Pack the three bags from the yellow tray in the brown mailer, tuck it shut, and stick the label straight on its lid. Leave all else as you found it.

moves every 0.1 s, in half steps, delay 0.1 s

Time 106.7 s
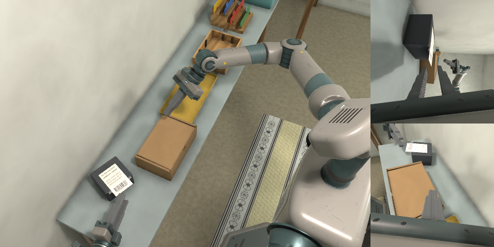C555 R482775454441571461446500584000e606732494 L446788372527512596486402516030e474755240

hold
L498498514
L493500532500498500500
L491500543
L491500543
L492500539
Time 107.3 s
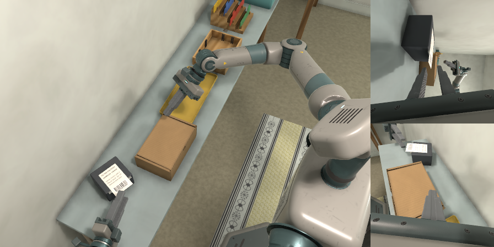C555 R482775454441571462446500584000e606732494 L446789376526512596486402516030e473756243

L493502532
L497500521
hold
hold
L501498499501500501500
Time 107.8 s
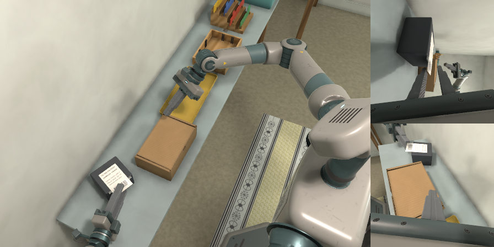C555 R482775454441571461446500584000e606732494 L444789382526512596486402516030e471758248

L501498499501500501470
hold
hold
hold
hold
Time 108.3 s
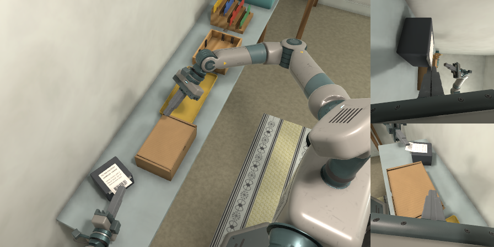C555 R482775454441571461446500584000e606732494 L444789382526511596486402515000e471758248

hold
L500478500
L499456501
L497432503
L502422504
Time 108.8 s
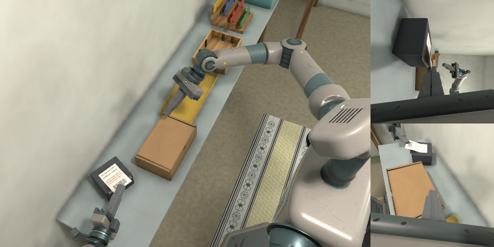C555 R482775454441571461446500584000e606732494 L444785383526511596486402515000e470757248

L517422520500496500500
L539430540500490500500
L565452563500484500500
L584474577501480501500
L596488588501478501500
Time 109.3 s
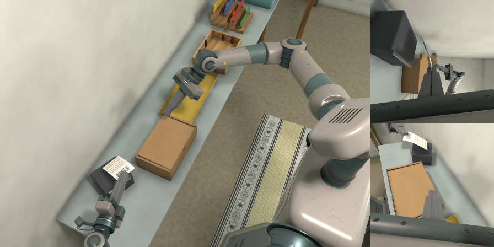C555 R482775454441571461446500584000e606732494 L450772390520512597485402515000e468750246

L602494590501476501500
L602496590501476501500
L602496590501476501500
L600500589501476501500
L599504587500478500500
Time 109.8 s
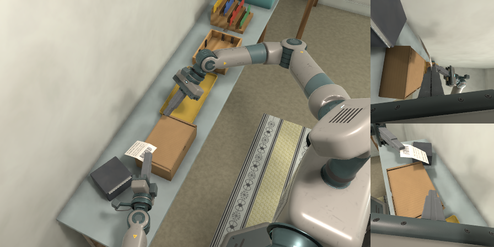C555 R482775454441571461446500584000e606732494 L470772409504511599484402511000e463750256

L599512585500478500500
L591520581500482500500
L579524567500484500500
L561522552500488500500
L537514530
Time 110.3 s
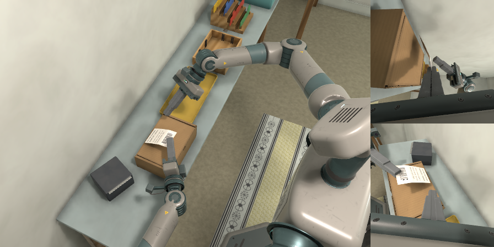C555 R482775454441571461446500584000e606732494 L489775425490510599483402509000e462756279

hold
L506502502
hold
hold
hold
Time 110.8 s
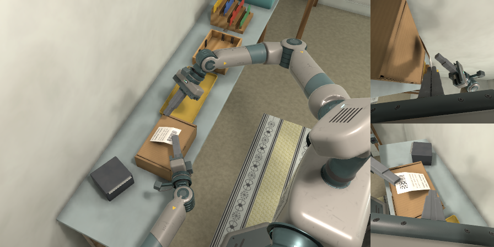C555 R482775454441571461446500584000e606732494 L492777428488511599482402508000e464761285

hold
L498498496
hold
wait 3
R492504479 L504512496499500499500
R480510456 L507526495497498495500
